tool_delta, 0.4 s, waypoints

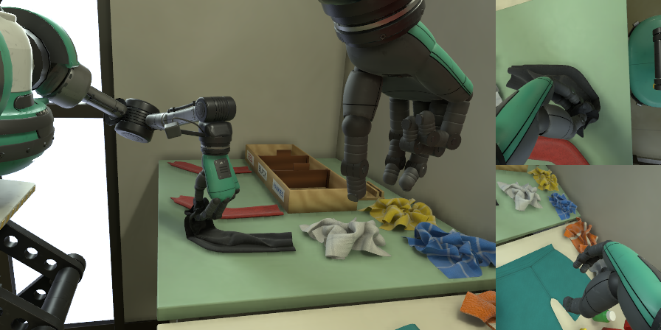R 122 99 339, -1 100 0, 78 0 63, 49, tips 15 15 125, 23 79 126, 6 79 126, -10 40 66, -22 39 59. L -91 319 793, -41 81 43, -56 -59 58, 0, tips 17 -45 122, 23 -58 125, 5 -52 122, -10 -43 56, -22 -42 51. Base. Camera 377, 1 26 97, 100 -4 0

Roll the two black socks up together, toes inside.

R500500500500500500500t500500500m500500500r500500500l500499499 L500479497479499500500t503472484i497518493m500510494r500501500l500500500 B500500500
